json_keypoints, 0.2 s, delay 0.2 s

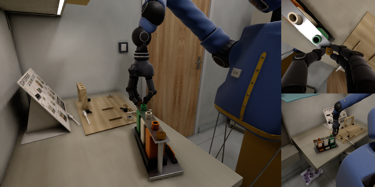R 640 -22 163, 1 1 -100, 72 -69 0, 14, tips 0 -18 176, 15 18 178, -15 17 178. Base. Camera 752 592 401, -17 -93 -31, -98 18 0
{"arm": {"points": [638.8, -22.9, 282.7, 627.5, -10.5, 162.7, 651.7, -33.9, 162.7], "thumb": [0.0, -18.5, 176.1], "index": [15.2, 18.4, 177.6], "middle": [-15.2, 17.0, 177.6]}, "base": [0.0, 0.0, 0.000]}

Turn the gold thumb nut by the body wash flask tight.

{"arm": {"points": [641.0, -22.0, 282.2, 641.5, -11.7, 162.3, 642.5, -31.7, 162.2], "thumb": [0.0, 7.8, 163.0], "index": [15.2, -1.2, 170.0], "middle": [-15.2, -3.0, 169.6]}, "base": [0.1, -0.1, 0.000]}
